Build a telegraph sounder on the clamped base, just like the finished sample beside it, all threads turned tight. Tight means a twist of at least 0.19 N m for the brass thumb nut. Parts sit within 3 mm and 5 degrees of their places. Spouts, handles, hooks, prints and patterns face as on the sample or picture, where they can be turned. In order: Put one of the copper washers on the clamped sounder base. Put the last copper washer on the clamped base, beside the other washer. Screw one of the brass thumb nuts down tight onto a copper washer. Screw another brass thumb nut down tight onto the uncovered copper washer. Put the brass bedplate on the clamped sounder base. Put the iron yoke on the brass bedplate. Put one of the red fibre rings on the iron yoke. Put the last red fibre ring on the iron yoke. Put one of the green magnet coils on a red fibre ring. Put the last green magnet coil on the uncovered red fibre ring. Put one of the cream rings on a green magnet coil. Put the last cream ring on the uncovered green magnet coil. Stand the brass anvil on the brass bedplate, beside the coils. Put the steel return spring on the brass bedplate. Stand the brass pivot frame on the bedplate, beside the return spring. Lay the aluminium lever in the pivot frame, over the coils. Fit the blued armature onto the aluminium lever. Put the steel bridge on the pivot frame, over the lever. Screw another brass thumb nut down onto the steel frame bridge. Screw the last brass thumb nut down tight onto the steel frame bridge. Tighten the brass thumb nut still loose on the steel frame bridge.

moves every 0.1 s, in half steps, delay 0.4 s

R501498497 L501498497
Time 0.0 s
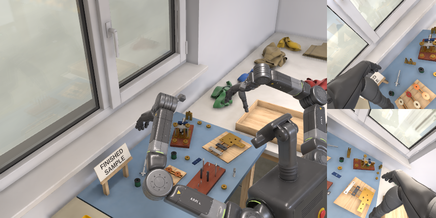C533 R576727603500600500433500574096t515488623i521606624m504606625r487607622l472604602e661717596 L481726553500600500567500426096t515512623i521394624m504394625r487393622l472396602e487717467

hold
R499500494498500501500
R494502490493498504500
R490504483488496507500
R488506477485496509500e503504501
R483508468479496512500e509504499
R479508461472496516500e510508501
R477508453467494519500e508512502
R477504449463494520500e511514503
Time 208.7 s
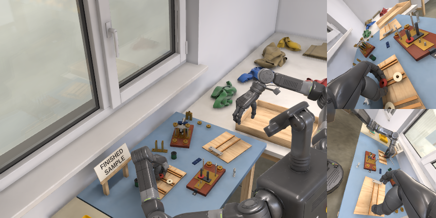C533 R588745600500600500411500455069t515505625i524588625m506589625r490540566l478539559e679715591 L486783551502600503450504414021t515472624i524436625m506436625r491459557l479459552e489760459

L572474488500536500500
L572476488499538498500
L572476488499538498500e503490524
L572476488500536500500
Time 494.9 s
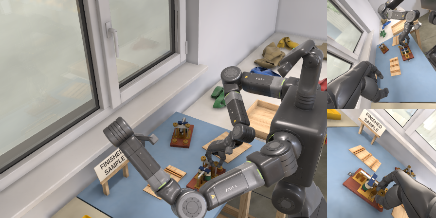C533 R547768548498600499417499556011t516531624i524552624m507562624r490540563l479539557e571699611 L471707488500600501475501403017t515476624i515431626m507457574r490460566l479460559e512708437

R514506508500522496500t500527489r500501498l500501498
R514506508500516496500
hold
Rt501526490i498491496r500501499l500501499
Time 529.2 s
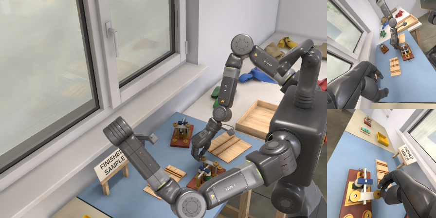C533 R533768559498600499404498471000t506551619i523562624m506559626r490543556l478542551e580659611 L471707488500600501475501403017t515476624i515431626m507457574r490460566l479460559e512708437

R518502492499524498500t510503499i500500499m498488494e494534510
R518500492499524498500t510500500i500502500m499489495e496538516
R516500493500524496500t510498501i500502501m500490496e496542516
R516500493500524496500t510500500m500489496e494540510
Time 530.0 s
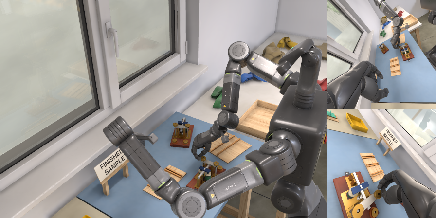C533 R533768560499600500400499510000t507554617i523561623m507559626r490543556l478542551e579673617 L471707489500600501475501403017t515476624i515431626m507457574r490460566l479460559e512708437

R515498491501522497500t509501500i500499499m498487494e488520491
R517498490499522498500t509502499i499498499e490530492
R517496490500524500500m499486493e493538500
R515496491501524497500t509503499e492548495
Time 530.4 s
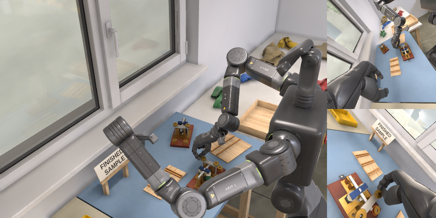C533 R533768560499600499404499527000t508556615i523559623m507560627r490543556l478542551e578680618 L471707489500600501475501403017t515476624i515431626m507457574r490460566l479460559e512708437

R513496490501518497500t509505499i500498499m499482491e495538499
Rm498481491
R513496490500502500500t508504500
R512496493t508502501m499481491
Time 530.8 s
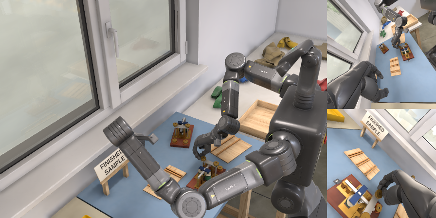C533 R534768560499600499411499545000t509558613i522558623m507560627r490543556l478542551e576688618 L471707489500600501475501403017t515476624i515431626m507457574r490460566l479460559e512708437

Rt508501502i500499500m500482492
Rt506499503i500500501m501482492r499500501
R511498496501498497500t504486507i500504501m501492495r500498503l501499503
R511498496501496497500t504473509i501509502m501505498r500499505l501497505
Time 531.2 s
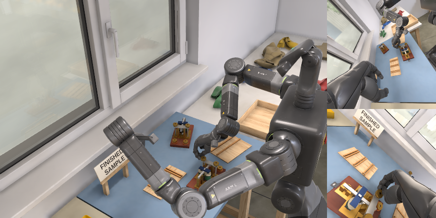C533 R534768559499600499413499549000t509561613i522558622m505561628r490543556l478542551e576690618 L471707488500600501475501403017t515476624i515431626m507457574r490460566l479460559e512708437

Rt503468509i501511502m500510499r500499505l501498507
Rt504464510m500507498r500499503
R520500490501496497500t504458510r500500502l500500503
R523500488501488497500t505452509r500500502l500500502
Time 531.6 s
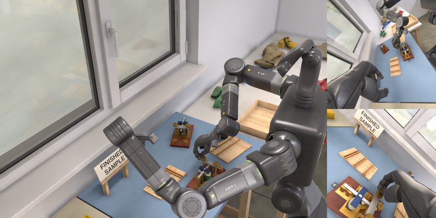C533 R534768559499600499413500548000t510560614i523560623m506562628r490542558l478541553e576690618 L471707489500600501475501403017t515476624i515431626m507457574r490460566l479460559e512708437

R524500486499476498500t506448508r500500502
R528502484498466497500t508445508r500500502
R531502482500466496500t508445507r500500502
R535504484501456495500t506447506e519482521
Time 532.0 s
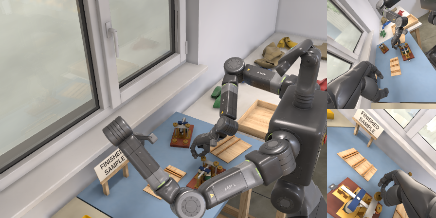C533 R532768561498600500411498546004t512551615i524570625m506570626r490541563l479539559e577690619 L470707489500600501475501403017t515476624i515431626m507457574r490460566l479460559e512708437

R537508487500430493500t505448505r500499501e536478532
R530518503501424495500t493478506i500495500m500494500e543480537
R508506509500442500500t493497500e531478526 Le498496504
R501502509499466498500t494501500i500495500m500494500
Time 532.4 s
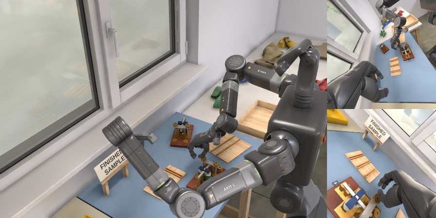C533 R531766559497600499404497527013t521542619i524570625m506570626r490541565l479539560e580686623 L470707488500600501475501403017t515476624i515431626m507457574r490460566l479460559e512708436

Rt497500499i500495500m500499499
Rt499503499i500495500
R506498499500502500500t500505500i500495500
R507496500501504502500t500507500i500495500
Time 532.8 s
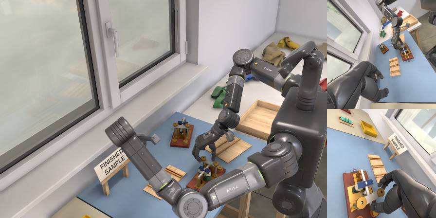C533 R535768558499600499402499483044t517507625i524566625m506566626r490540566l479539560e587682628 L472706489500600501475501403017t515476624i515431626m507457574r490460566l479460559e512707437

R507498503500504500500t500508500i500497500
R504498502500508500500t500508500i500499500
R504500502500516500500t500508500
R504500500500522500500t499507500i499499499
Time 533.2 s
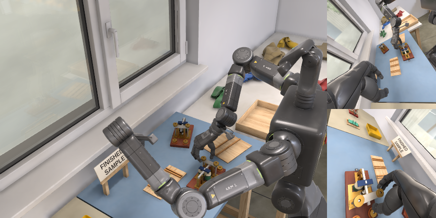C533 R535768558500600499402500480038t516509624i524561626m506565625r490540566l479539560e587682628 L471707488500600501475501403017t515476624i515431626m507457574r490460566l479460559e512708437

R503498501500524500500t499507500
R504498502500524500500t500507500
R504498502500524500500t500506500
R504498502500524500500t500506500e484504484
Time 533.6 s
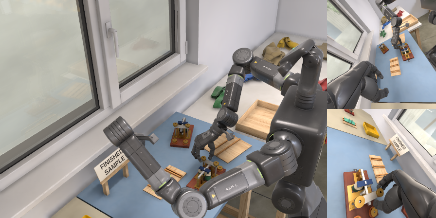C533 R535768558500600499401500488029t516519625i524561626m506565625r490540566l479539560e586684628 L471707488500600501475501403017t515476624i515431626m507457574r490460566l479460559e512708437

R503498501500524500500t502507498i499494498m500497499l500500499
R501498502501524502500t504517495i498489496m500492497r500500497l500500497
R503500501501522502500t505527490i497484494m499488495l501500497
R503498501500522500500t507530489i497483494m499488495r500500497l501501497
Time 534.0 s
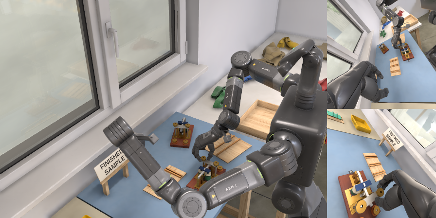C533 R535768558500600499400500506023t514526625i524562626m506565625r490540566l479539560e583686626 L471707488500600501475501403017t515476624i515431626m507457574r490460566l479460559e512707437

R503498501500524500500t508529489i497483494m499488495r500500497l501501498
R503498501500524500500i497483494m500487495r500500497l500500498
R503498501500524500500t511528490r500500497l500500498e483502482
R503498501500524500500r500500497l500500498 Le500500500
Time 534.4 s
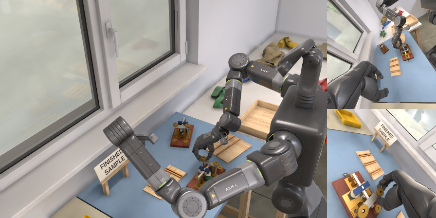C533 R535768559500600499402500522016t509530623i524560625m506562624r490540563l479539557e581688623 L471707488500600501475501403017t515476624i515431626m507457574r490460566l479460559e512707437

R504496500500524500500t514528489l500501498
R504498500500520500500
Rt517527489m498486493r500501498l500501498
R504498500500504500500i495484493
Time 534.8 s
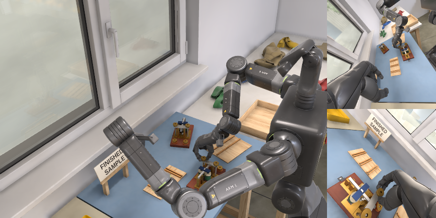C533 R535768559500600499408500540014t506531623i526558625m507562624r490540559l479540554e577689620 L471707488500600501475501403017t515476624i515431626m507457574r490460566l479460559e512708437

hold
Rt518526489i495482492m499488494r499502499l500501499
Re505522509
Re514556515
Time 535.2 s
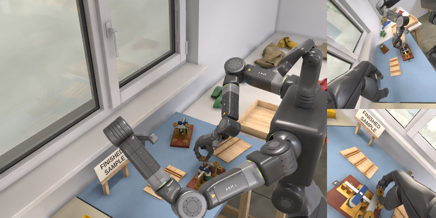C533 R535768559500600500412500548013t506533622i526559626m507561624r490541557l478541552e576690618 L471707489500600501475501403017t515476624i515431626m507457574r490460566l479460559e512708437

Rt519526490i495481492m500488495e520578518
Re524588513
Re527592510
R501498495t519527489i493480491e527592503
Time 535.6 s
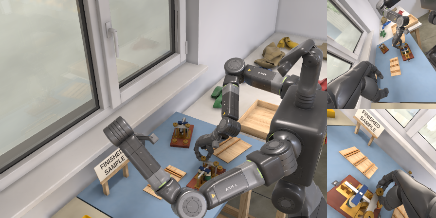C533 R535768559500600500413500549012t506533622i526559626m506561624r490542556l478542551e577695620 L471707488500600501475501403017t515476624i515431626m507457574r490460566l479460559e512708437

Re527588495
Re529584490
Rt521527488i498479491m499490495e532586483
Ri499480492e532586476
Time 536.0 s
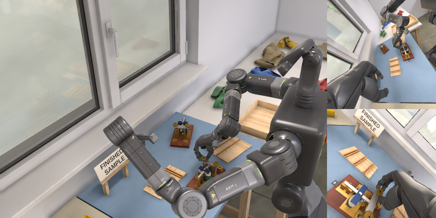C533 R535768559500600500413500549012t507533622i526559626m507560624r490543556l478542551e583713622 L471707489500600501475501403017t515476624i515431626m507457574r490460566l479460559e512708437

Ri499478491e532582472
Rt512517495i499487495m500494497e524564474
Rt502503500i499498500m500499500
R500498493498498501500t499499500i498501500m500501500
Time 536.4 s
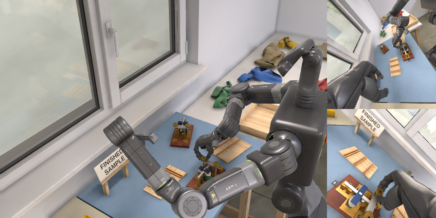C533 R535768559500600500412500548013t507532623i522561626m506559623r490543556l478542551e589730619 L471707489500600501475501403017t515476624i515431626m507457574r490460566l479460559e512707437

R501498495498496501500t500498500i497502500m500501500
Rt501498500i498502500m500501500
R503498498500496500500t502497500i498502500m500502500
R503498498500492500500t505493501i500507499m500507500r500499502l500499502
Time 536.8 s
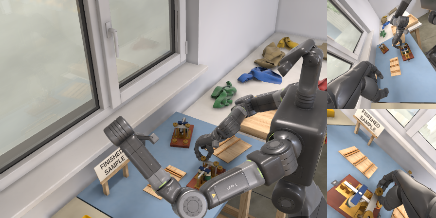C533 R535768559500600500413500549015t506531623i524562626m506561624r490543556l478542551e592738616 L471707489500600501475501403017t515476624i515431626m507457574r490460566l479460559e512708437

R502498499500480500500t508492502i501507499m501509501r500499504l500499503e507486519
R502498499498466501500t511493502i502505499m501508501r500497505l501498506
R503496501498452501500t512496502i501501500m500502501r500499506l501499503
R503498501500436500500t512498501i501499500m500499500l501498503
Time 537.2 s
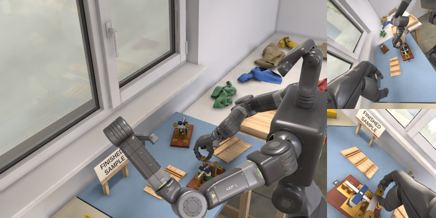C533 R535768559500600500411500546021t505529622i522565626m506564624r490542556l478542551e593738617 L471707488500600501475501403017t515476624i515431626m507457574r490460566l479460559e512708437

R502498499500412500500t510500500m500498500r500501503l501499503
R503500501498398501500r500500502
R504498502498394501500t503502500r500500502l500500502
R504498502498398501500t497502500e509438534
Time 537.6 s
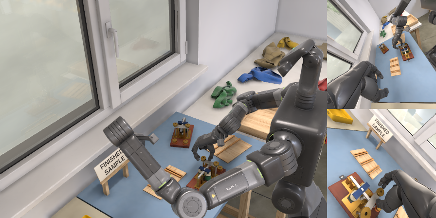C533 R535768559500600500402500520036t514521625i523571625m506571625r490540563l478540556e598733624 L471707489500600501475501403017t515476624i515431626m507457574r490460566l479460559e512708437

R501498502497406499500t494502500e485418525
R499498503497414499500e475426513
R499496503500416500500t497501500
R503498501500414500500
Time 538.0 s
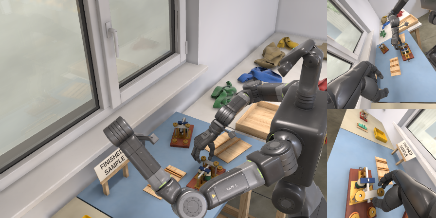C533 R536768558501600500418501442033t521522624i524570625m506570625r490540566l479539559e604722634 L471707488500600501475501403017t515476624i515431626m507457574r490460566l479460559e512708437

R503498501498410501500
R503496501497402499500
R503498501499390498500
R502498499500384500500
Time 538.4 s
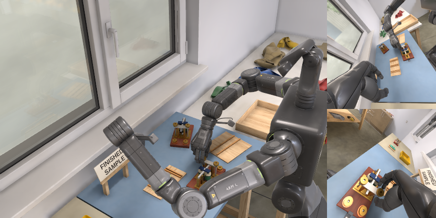C533 R535768559501600501459501409032t516524624i524570625m506570625r490540566l479539559e597712634 L471707488500600501475501403017t515476624i515431626m507457574r490460566l479460559e512708437

R505498501500384500500t500501500i500499500m500499500e424488427
R510498506502400499500t500505500i502499500m500495500
R513498511503420498500i503500500
R516498516503452498500t500505500m500495500
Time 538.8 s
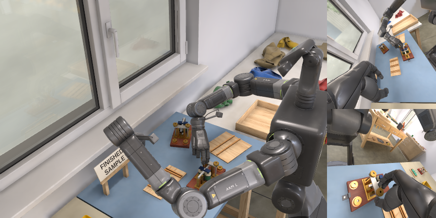C533 R534768558501600500531500405033t515524624i523573626m506570625r490540566l479539559e584714622 L471707488500600501475501403017t515476624i515431626m507457574r490460566l479460559e512707437

Rt500504500m500495500
Rt499504500m500495500
Rt499504500m500494500
R517498525505498497500t500504500m500494499
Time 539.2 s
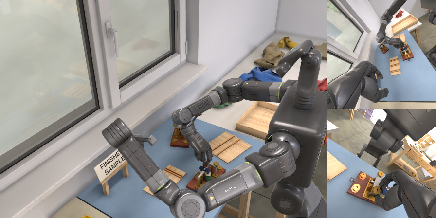C533 R533768555500600498581499442026t515528624i519572626m506566625r490540566l479539559e574713612 L470707487500600501476501403017t515476624i515431626m507457574r490460566l479460559e512708437

R516498523505500497500t500504500m501494499
R516498523507510496500t500501499i506500500m501498499
R518500522507524496500t501509497i505496499m500496498r500500499l500500499e509496515
R518500522505548497500t503519493i505490498m500492496r500500497l501500497e525500534
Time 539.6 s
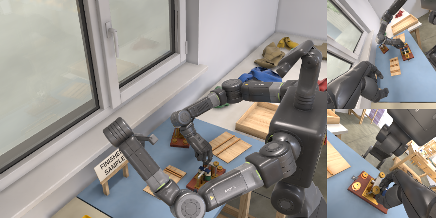C533 R533768555499600498583500444019t515533624i518572625m506561626r490540566l479539559e575713612 L471707488500600501475501403017t515476624i515431626m507457574r490460566l479460559e512708437

R517500520504572495500t506529487i504485496m499488494e543506549
R515500517502588496500t508527488i503484496r500500497l501501497e554508556
R514500512502594496500i501483496m500493497r500500497e564504560
R517498509503596498500t512520491l500500498e564500557
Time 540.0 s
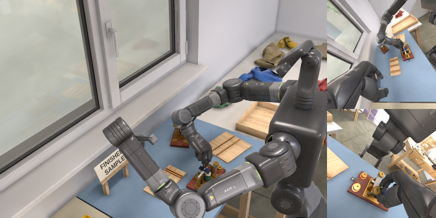C533 R533768556499600499573500432014t512535624i518573625m506556624r490540565l478539559e578713616 L471707488500600501475501403017t515476624i515431626m507457574r490460566l479460559e512708437

R517498506502596499500m500491496r500500497l500500498e563494551
R516500504500594500500t513520491i500491497m499488494l500501498e556488543
R518500503499590498500m499487494r500501497l500501498e548492534
R519500500499586498500t513519492l500501498e537502522
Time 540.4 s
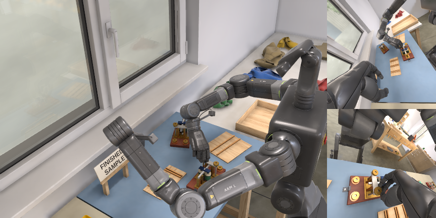C533 R533768558500600500518500402000t505545620i522564624m506553623r490540561l479540555e590714628 L471707489500600501475501403017t515476624i515431626m507457574r490460566l479460559e512708437

R517500497499584498500t513517493i499492498r500501498e527510514
R518500494500584500500t512516494m499487494l500501499
R516500493498588501500t512515494i499493498r500501499
R515500491498588501500t512513495i499493498m499488494
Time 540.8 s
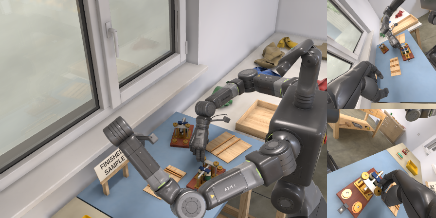C533 R533768559500600500454500411000t505547619i523563624m506555625r490541558l479541552e600712636 L471707489500600501475501403017t515476624i515431626m507457574r490460566l479460559e512708437

R513500490497572502500t512511497i499494499m499488495r500501499
R512500488497550502500t512509498i499495499m499489496
R511500487498534501500r499501499
R511500487498526501500t511508498i499496499m499490496
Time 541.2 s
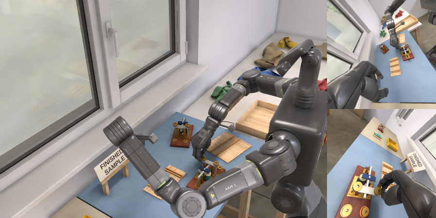C533 R534768560501600501411501454000t505548620i523563624m506556625r490542557l478542551e602718635 L471707489500600501475501403017t515476624i515431626m507457574r490460566l479460559e512708437

R510500485498522501500t511506499i500497499m499491496
R508500486498522501500t511504500i500498500m500492497
R508500486498522501500t511503500i500499500m500493497
R508500486498522501500t511502501
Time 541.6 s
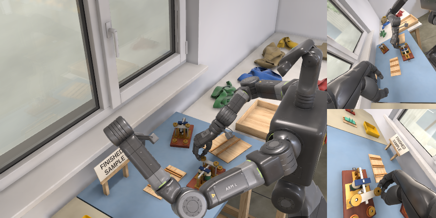C533 R534768561500600500401500488000t505546621i523563625m506555626r490543556l478542551e599723631 L471707489500600501475501403017t515476624i515431626m507457574r490460566l479460559e512708437

R508500486498522501500t511501501m499494498r500500501
R507500484497524502500t511500501i500501500m499495498r500499502l501499502e483508482
R505500485497524502500t510499501r500499503l501499503e483508482
R505500485498522501500t511499502m500496499r500499503l501499503
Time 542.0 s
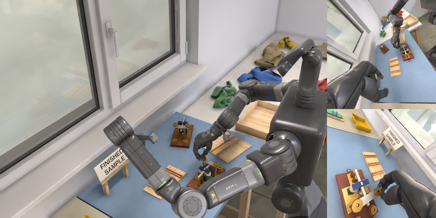C533 R535768561500600501400500504000t505545621i523563625m507555626r489543556l478542551e597725629 L471707489500600501475501403017t515476624i515431626m507457574r490460566l479460559e512708437

R503498486498522501500r500499503l500499503
R502498485497522502500t510503501i500499500m500496499
R501500486497522502500t510503500m500497498
R501500486497522502500t510502500r500500501
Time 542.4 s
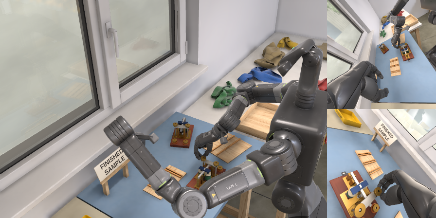C533 R535768561500600501402500522002t505542622i523565625m506554626r490542559l479541553e594727625 L471707489500600501475501403017t515476624i515431626m507457574r490460566l479460559e512708437

R501498486498524501500t510501501l501500501
R501498486498522501500r500500502
Rt510501501l501500501
R501498486498504504500t510501501m500496499l500500501
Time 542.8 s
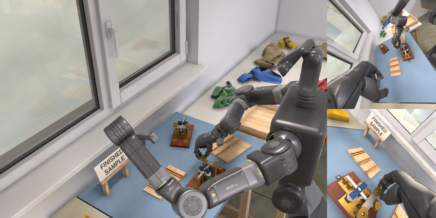C533 R535768561501600500407500537003t505541623i524564625m506554626r490541561l478540556e591730622 L471707489500600501475501403017t515476624i515431626m507457574r490460566l479460559e512708437

Ri500501500r500499501l500500501
Rr500499501
R499500487m500496498r500500501l501500501
R499500487497498502500t509497501i500501500m500501498r500500501
